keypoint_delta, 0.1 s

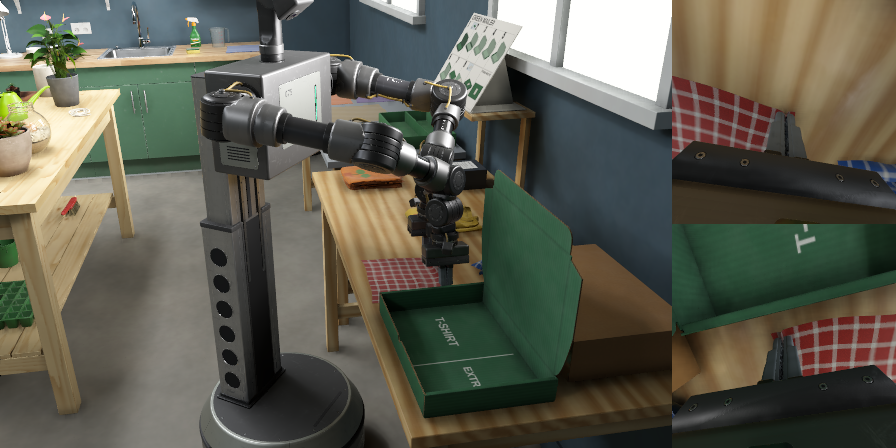R 262 823 1409, 3 98 -21, -99 0 -14, 2. L 242 824 1611, 0 100 0, 99 0 15, 2. Base. Camera 1658, -1 41 91, 100 2 0

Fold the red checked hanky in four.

R500501500495499498503499500 L499501500495500500504500501 B500500500
